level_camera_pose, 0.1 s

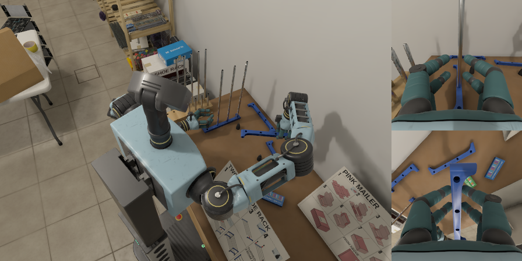R 382 1004 714, -1 100 0, -12 0 -99, 14, tips 19 -15 130, 19 15 130, -19 15 131, -19 -15 131. L 67 1150 944, 89 -1 46, 46 0 -89, 24, tips 19 20 131, 19 -20 131, -19 -20 131, -19 20 131. Base. Camera 1273, -1 81 59, 100 1 0
R596751428499600500488500401014t500500500i500500500m500500500r500500500 L517788486589499546546500411024t500500500i500500500m500500500r500500500 B500500500

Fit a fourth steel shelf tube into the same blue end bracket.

R596751428499600500488500401000t500505498i499492497m499493498r500509497 L499788487584498554554500416024t500501500i500499500m500499500
